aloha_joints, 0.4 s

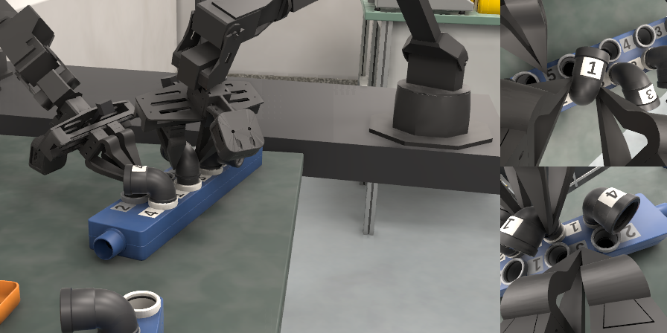R joints 46 56 49 39 33 130, 500 93 47, 22 74 -64, 95 -31 -2, 0. L joints 29 46 54 23 91 69, 478 152 72, -33 -27 -91, -66 75 2, 30. Camera 1301 391 377, -92 -18 -34, -20 98 2
[0.497, 0.802, 0.936, 0.405, 1.582, 1.196, 0.45, 0.809, 0.982, 0.862, 0.682, 0.585, 2.261, 0.00]

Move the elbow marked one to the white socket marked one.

[0.486, 0.740, 1.080, 0.444, 1.432, 1.345, 0.30, 0.809, 0.982, 0.862, 0.682, 0.585, 2.261, 0.00]
